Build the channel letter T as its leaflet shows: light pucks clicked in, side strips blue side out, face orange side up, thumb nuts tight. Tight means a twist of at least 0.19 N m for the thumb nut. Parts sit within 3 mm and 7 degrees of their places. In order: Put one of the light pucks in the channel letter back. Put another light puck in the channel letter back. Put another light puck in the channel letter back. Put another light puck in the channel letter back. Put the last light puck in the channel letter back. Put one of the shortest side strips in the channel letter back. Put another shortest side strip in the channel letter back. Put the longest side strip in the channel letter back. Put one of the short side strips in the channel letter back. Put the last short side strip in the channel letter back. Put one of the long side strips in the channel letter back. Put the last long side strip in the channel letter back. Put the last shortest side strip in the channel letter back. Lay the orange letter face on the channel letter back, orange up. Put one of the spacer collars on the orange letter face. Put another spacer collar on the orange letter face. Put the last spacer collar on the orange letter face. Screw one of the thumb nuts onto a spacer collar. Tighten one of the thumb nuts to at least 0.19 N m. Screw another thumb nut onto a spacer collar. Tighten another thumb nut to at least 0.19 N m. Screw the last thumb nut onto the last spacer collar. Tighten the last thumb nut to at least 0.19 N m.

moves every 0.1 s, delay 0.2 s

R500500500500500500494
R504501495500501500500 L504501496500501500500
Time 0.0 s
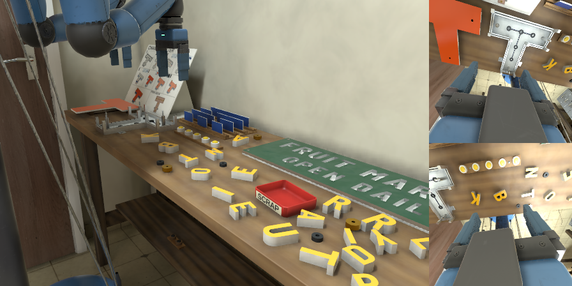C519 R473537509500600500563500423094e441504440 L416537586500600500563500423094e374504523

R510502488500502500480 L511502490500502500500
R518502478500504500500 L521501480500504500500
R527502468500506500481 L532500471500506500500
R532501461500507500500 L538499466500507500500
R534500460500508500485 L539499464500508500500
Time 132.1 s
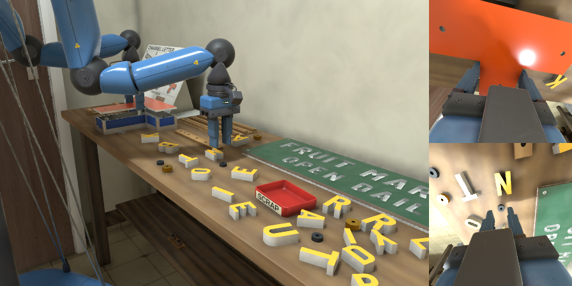C519 R506577477500600500581500559030e427530473 L429573574500600500559500419082e358519537

L500501500
L499504500
L499506500
L500508500
L500509500
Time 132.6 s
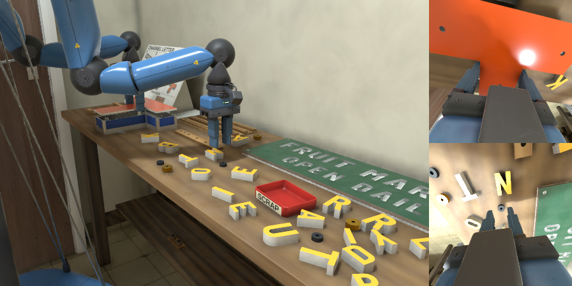C519 R506577477500600500581500559030e427530473 L429575574500600500559500419082e358519537

L500509500
L500508500
L500504500
hold
hold
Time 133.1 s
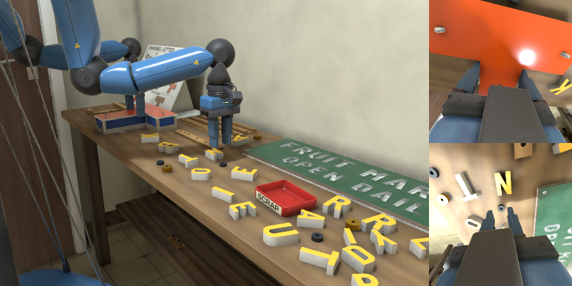C519 R506577477500600500581500559030e427530473 L429580574500600500559500419082e358519537

L500499500
hold
hold
hold
L500500500500500500511
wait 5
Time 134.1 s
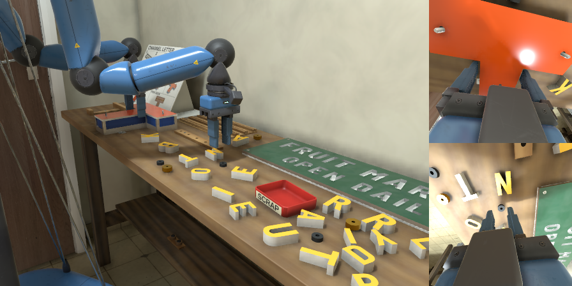C519 R506577477500600500581500559030e427530473 L429580574500600500559500419093e358519537

R502507497 L499493499
R504516494 L498485499
R504523494 L493477498500499500500
R504526495 L485473496500498500500
R502522497 L469479493500495500500
R500514499500500500470 L454489490500491500500
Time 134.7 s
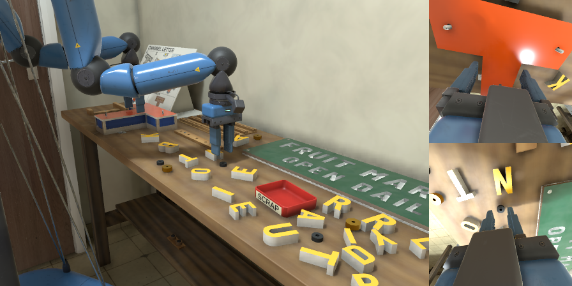C519 R508586475500600500581500559030e428530473 L426571573500600500560500420093e355521536

R498506500 L445496488500490500500
L441498487500489500500
L440499487500489501500
L441499487500489501500
R501500500 L441500487500489501500
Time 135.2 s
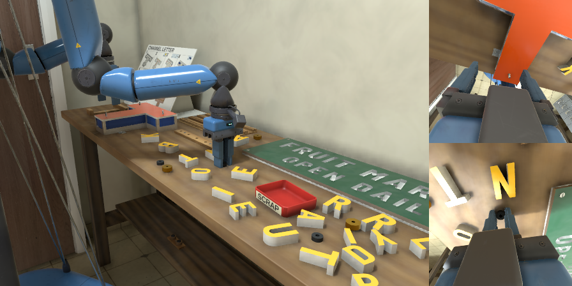C519 R507590475500600500581500559018e428530473 L400567568501600500573499431093e332529524

L441500487499489501500
L440499487499489501500
L440499487500489500500
L441499486500489500500
L441499487500489501500
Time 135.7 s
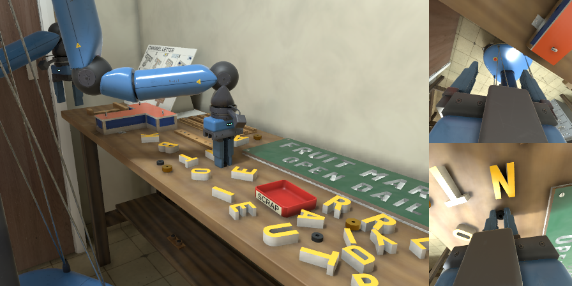C519 R508590475500600500581500559017e428530473 L368566561501600500585499447093e309529506

L441499487500489501500
L445500488500490501500
L457500490500492501500
L471500494501495501500
L485500497
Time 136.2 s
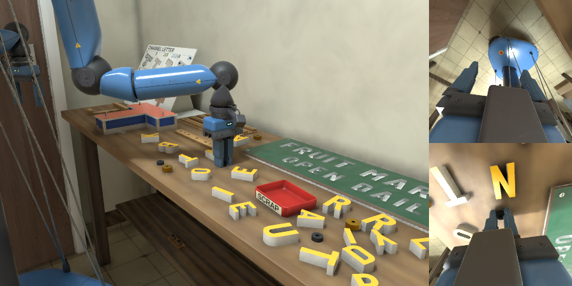C519 R508590474500600500581500559017e428530473 L336566553502600500594498466093e306521480

L495500500500499501500
L499500501
hold
R500499500
R500493500
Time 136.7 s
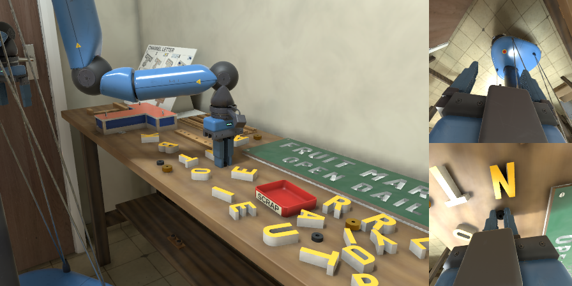C519 R508590475500600500581500559017e428530473 L332566552501600500595499468093e308520477

R499486501
R495477507
R490472515
R480477529
R472485542
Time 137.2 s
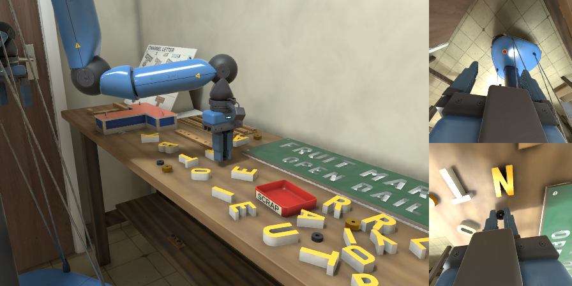C519 R506582477500600500581500559017e426530473 L332566552500600500595500468093e308520477

R467489549
R466491552
R466493552
R466493552
R465492552
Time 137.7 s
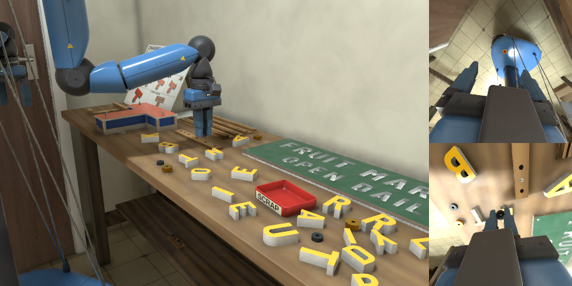C519 R490575501501600499581500559017e416530471 L332566552500600500595500468093e308520477

R466492552
R466492553
R466492553
R465493553
R466492553
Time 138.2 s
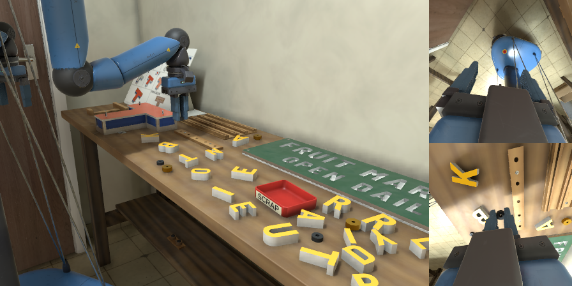C519 R469570532501600500581500559017e419530473 L332566552500600500595500468093e308520477

R466492553
R466492553
R466492553
R466493553
R467495554
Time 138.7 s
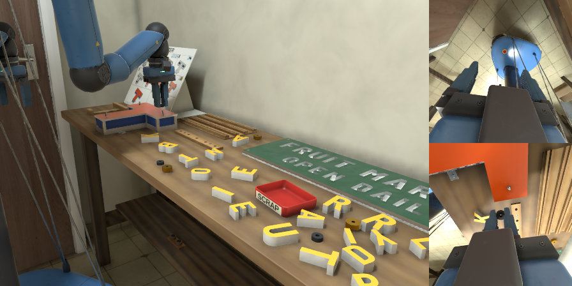C519 R451566560500600500581500559017e424529488 L332566552500600500595500468093e308520477

R469496556
R470498556
R471500556
R473501553
R477501546
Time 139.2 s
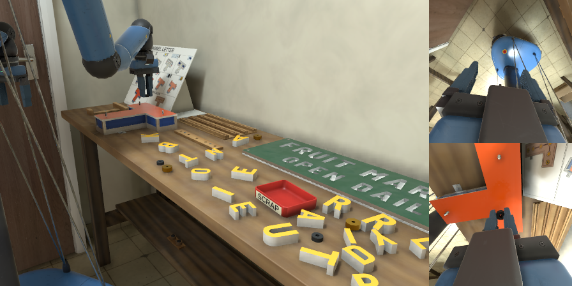C519 R434564589500600500581500559017e424521512 L332566552500600500595500468093e308520477

R485502531
R492503516
R497502506 L500500499
R500500501500500500500
hold
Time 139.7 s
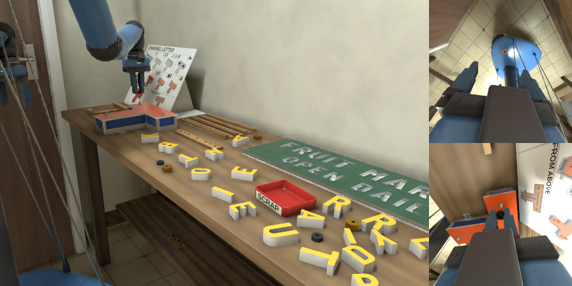C519 R426565604500600500581500559017e422514524 L332566553500600500595500468093e308520477

hold
R501507499
R502514498
R502516498
R502514499
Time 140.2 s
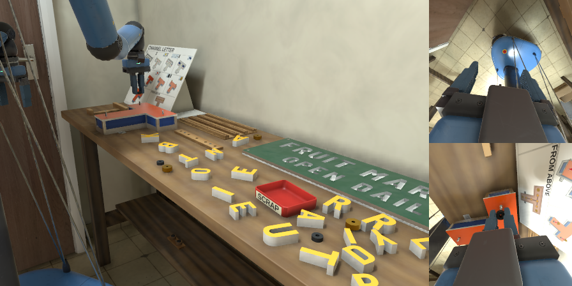C519 R426568603500600500581500559017e422514524 L332566552501600500595500468093e308520477

R501511500
R500509500
hold
R500502500
R500500500
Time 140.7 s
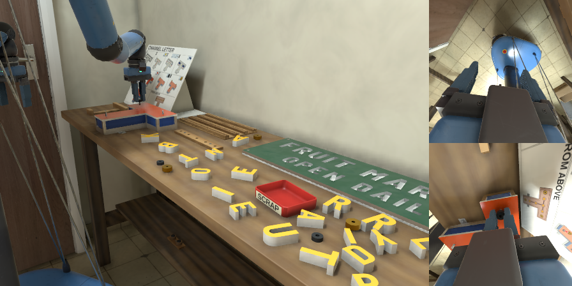C519 R427574603500600500581500559017e422514523 L332566552500600500595500468093e308520477

hold
R500501500
R500504500
R500507500500500500515
R500506500
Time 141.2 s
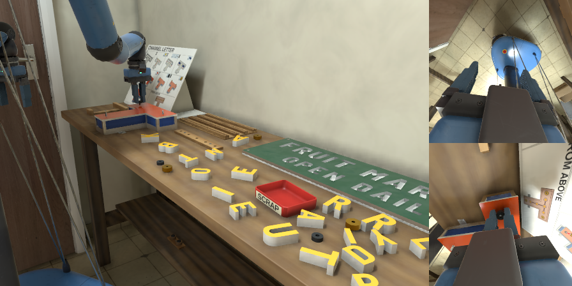C519 R427575603500600500581500559017e422514523 L332566552500600500595500468093e308520477

hold
hold
hold
hold
hold
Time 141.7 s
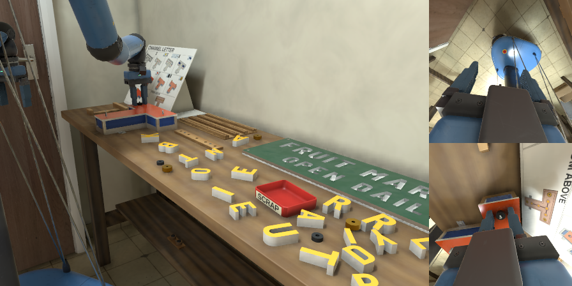C519 R427577603500600500581500559032e422514524 L332566552500600500595500468093e308520477

hold
R501493499
R502486495
R508484483
R516486469
R523492456
R527498447
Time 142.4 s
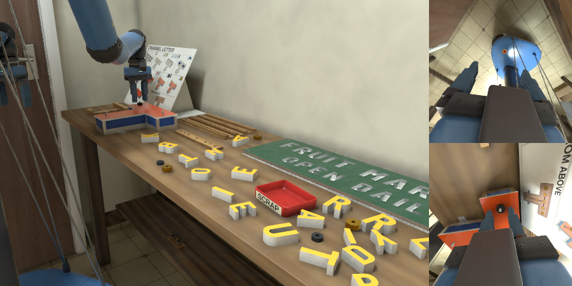C519 R430571598500600500581500559032e423519517 L332566552501600500595499468093e308520477

R528500443
R528500442
R529501442
R529501443
R528501443
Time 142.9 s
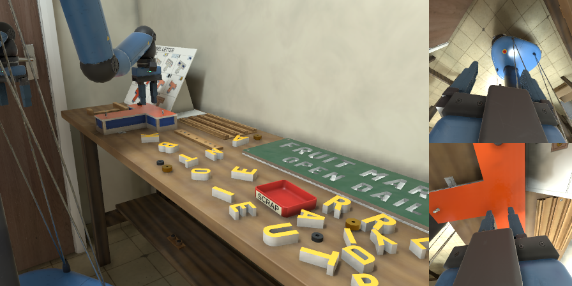C519 R444570569500600500581500559032e424528491 L332566552501600500595499468093e308520477

R528502442
R528502442
R529501442
R529501443
R528501443
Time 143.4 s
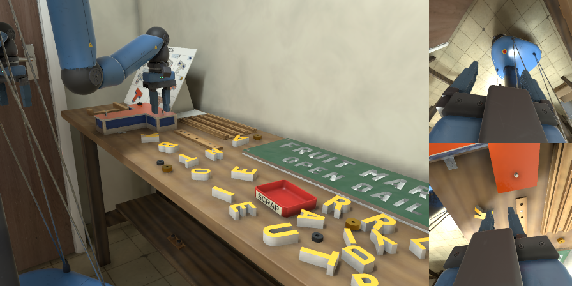C519 R460570538500600501581500559032e418530471 L332566552501600500595499468093e308520477

R528501443
R529501442
R529501442
R529501442
R529501443
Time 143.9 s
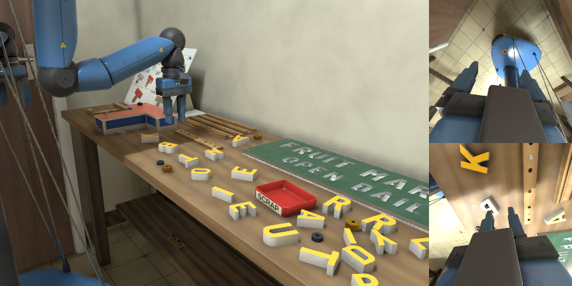C519 R477571504500600501581500559032e408529467 L332566552501600500595499468093e308520477

R529501442
R529502442
R529501442
R529501442
R529501442
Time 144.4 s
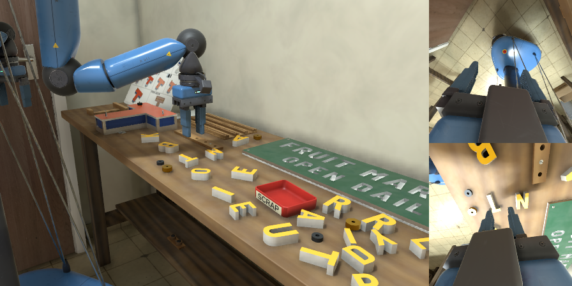C519 R493571473500600501581500559032e415530472 L332566552501600500595499468093e308520477

R528501443
R527500445
R521500457
R514500471
R508500485
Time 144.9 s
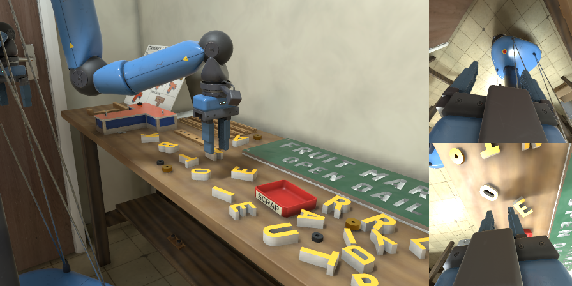C519 R507572445500600501581500559032e432529468 L332566552501600500595500468093e308520477

hold
hold
hold
hold
B498497500
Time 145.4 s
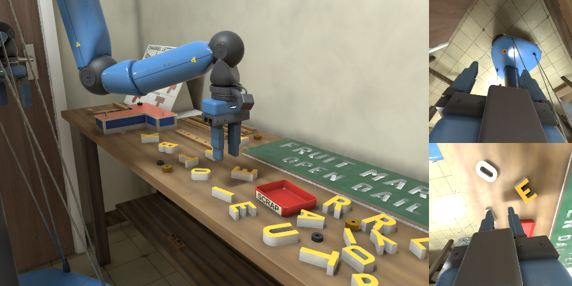C519 R509572441500600500581500559032e435528467 L332566552500600500595500468093e308520477

B495492500
B492485500
R501501498 B489480501
B486475501
B483471500
